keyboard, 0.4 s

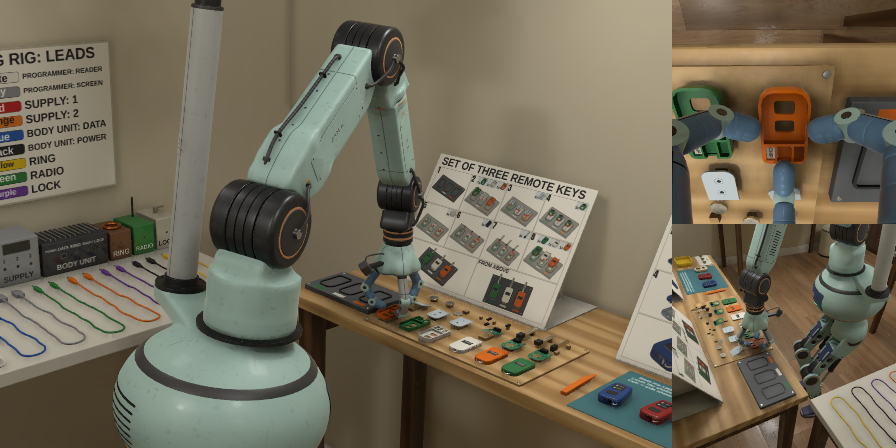R 134 758 1835, 0 100 1, -21 -1 98, 39, tips 0 -28 133, 23 15 132, -23 13 132. Base. Camera 770, 0 30 95, 100 -2 0

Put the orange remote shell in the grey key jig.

> a18 r27 w52 x15
